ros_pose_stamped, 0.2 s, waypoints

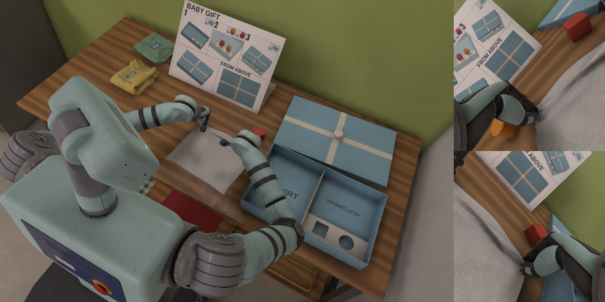R 557 -126 13, 0 0 -100, 100 -6 0, 0, tips 12 32 104, 15 43 106, 4 41 104. L 577 81 14, 0 -1 -100, -100 6 0, 0, tips 12 -30 105, 17 -41 105, 3 -40 105. Base. Camera -87 -298 994, 51 21 -83, 47 -88 7
right_pose: {position: {x: 0.5569, y: -0.1263, z: 0.0130}, orientation: {x: 0.727, y: 0.686, z: 0.002, w: 0.001}}
right_gripper: {position: 0.0000}
right_thumb: {thumb_x: 0.0117, thumb_y: 0.0325, thumb_z: 0.1041}
right_index: {index_x: 0.0151, index_y: 0.0428, index_z: 0.1055}
right_middle: {middle_x: 0.0039, middle_y: 0.0411, middle_z: 0.1043}
left_pose: {position: {x: 0.5775, y: 0.0812, z: 0.0140}, orientation: {x: 0.686, y: -0.727, z: 0.004, w: 0.002}}
left_gripper: {position: 0.0000}
left_thumb: {thumb_x: 0.0119, thumb_y: -0.0302, thumb_z: 0.1051}
left_index: {index_x: 0.0170, index_y: -0.0407, index_z: 0.1050}
left_middle: {middle_x: 0.0026, middle_y: -0.0398, middle_z: 0.1053}
base: {forward: 0.0000, left: 0.0000, turn_left: 0.000}

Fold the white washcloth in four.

right_pose: {position: {x: 0.5550, y: -0.1269, z: 0.0165}, orientation: {x: 0.728, y: 0.686, z: 0.001, w: 0.001}}
right_thumb: {thumb_x: 0.0147, thumb_y: 0.0514, thumb_z: 0.0962}
right_index: {index_x: 0.0159, index_y: 0.0291, index_z: 0.0993}
right_middle: {middle_x: 0.0041, middle_y: 0.0363, middle_z: 0.1020}
left_pose: {position: {x: 0.5755, y: 0.0825, z: 0.0155}, orientation: {x: 0.686, y: -0.727, z: 0.002, w: 0.002}}
left_gripper: {position: 0.0006}
left_thumb: {thumb_x: 0.0147, thumb_y: -0.0525, thumb_z: 0.0961}
left_index: {index_x: 0.0162, index_y: -0.0276, index_z: 0.0992}
left_middle: {middle_x: 0.0039, middle_y: -0.0336, middle_z: 0.1018}
base: {forward: 0.0000, left: -0.0001, turn_left: 0.000}
